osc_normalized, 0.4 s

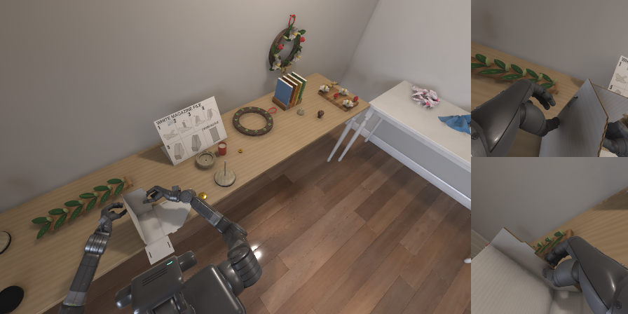R 600 -50 914, 6 98 -19, 100 -6 0, 0, tips 15 40 124, 24 52 125, 7 52 125, -10 43 56, -22 42 51. L 610 52 933, 29 -79 -53, -94 -35 0, 23, tips 16 -27 125, 24 -64 125, 6 -65 125, -10 -41 66, -22 -39 60. Base. Camera -79 -68 1961, 48 -40 -78, -59 -80 4

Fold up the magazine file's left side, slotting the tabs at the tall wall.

[0.000, 0.002, 0.000, 0.000, 0.000, 0.000, 1.00, 0.000, 0.000, 0.000, 0.000, 0.000, 0.000, 0.000, 0.000, 0.000, 0.000, 0.000, 0.000, 0.000, 0.000, 0.000, 0.006, 0.096, 0.366, 0.280, 0.038, -0.189, 0.52, -0.015, -0.027, 0.000, 0.000, 0.000, 0.000, 0.000, 0.000, 0.000, 0.000, 0.000, 0.000, 0.000, 0.000, 0.000, 0.000, 0.000, 0.000]
